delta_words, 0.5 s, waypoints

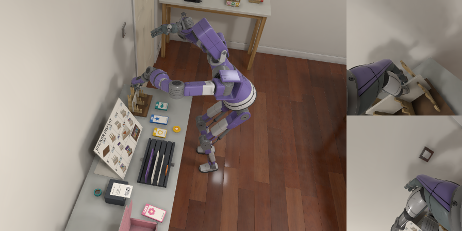R -32 1144 1690, -49 -6 -87, -84 29 46, 96, tips 15 -12 123, 21 106 124, 4 106 125, -13 107 122. L -186 1554 1588, -5 100 -2, 98 4 -17, 2, tips 15 -38 125, 24 -55 126, 7 -55 125, -11 -43 56. Base. Camera 1675, 4 76 65, 100 -5 0

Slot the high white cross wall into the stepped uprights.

R right 0 L up 8 open 9t500506500i500494500m500494500r500500502 B500500500
